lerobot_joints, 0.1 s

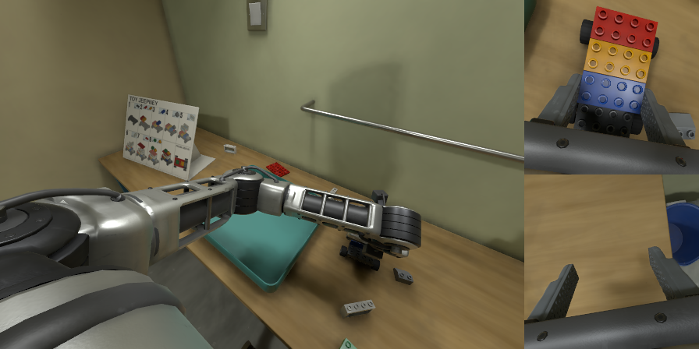R joints 39 76 -44 118 -117 72 39, 442 -349 873, 43 0 -90, 0 -100 0, 78. L joints 63 8 -83 87 -145 89 84, 494 -19 800, 47 6 -88, 12 -99 0, 62. Torso joints 360. Base. Head 35 38. Camera 107 50 1246, 65 45 -62, 57 -82 0
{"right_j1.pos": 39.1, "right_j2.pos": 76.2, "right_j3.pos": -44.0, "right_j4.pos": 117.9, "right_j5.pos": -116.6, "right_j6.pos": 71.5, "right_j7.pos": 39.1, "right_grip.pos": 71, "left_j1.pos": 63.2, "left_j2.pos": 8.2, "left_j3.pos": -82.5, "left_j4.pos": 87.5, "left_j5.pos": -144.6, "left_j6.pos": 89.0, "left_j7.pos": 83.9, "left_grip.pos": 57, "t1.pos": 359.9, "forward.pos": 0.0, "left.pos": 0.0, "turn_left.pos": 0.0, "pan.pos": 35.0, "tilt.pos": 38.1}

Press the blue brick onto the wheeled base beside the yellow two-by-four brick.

{"right_j1.pos": 39.5, "right_j2.pos": 75.7, "right_j3.pos": -43.9, "right_j4.pos": 117.3, "right_j5.pos": -116.4, "right_j6.pos": 72.0, "right_j7.pos": 38.7, "right_grip.pos": 71, "left_j1.pos": 61.5, "left_j2.pos": 8.1, "left_j3.pos": -83.4, "left_j4.pos": 85.1, "left_j5.pos": -144.3, "left_j6.pos": 86.3, "left_j7.pos": 83.4, "left_grip.pos": 48, "t1.pos": 358.5, "forward.pos": -0.1, "left.pos": -0.1, "turn_left.pos": 0.0, "pan.pos": 35.0, "tilt.pos": 38.1}
